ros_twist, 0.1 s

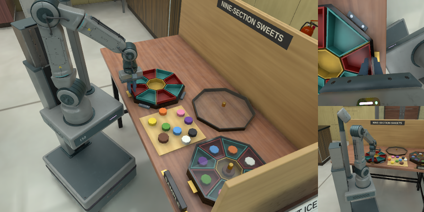R 227 239 38, 0 1 -100, -43 -90 -1, 15. Base. Camera 914 -368 790, -46 56 -69, 75 66 3

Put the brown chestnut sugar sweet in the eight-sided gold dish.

twist: {linear: {x: 0.011, y: -0.008, z: 0.114}, angular: {x: 0.00, y: 0.00, z: 0.00}}
gripper: {position: 0.015}
cmd_vel: {linear: {x: 0.000, y: 0.000}, angular: {z: 0.00}}
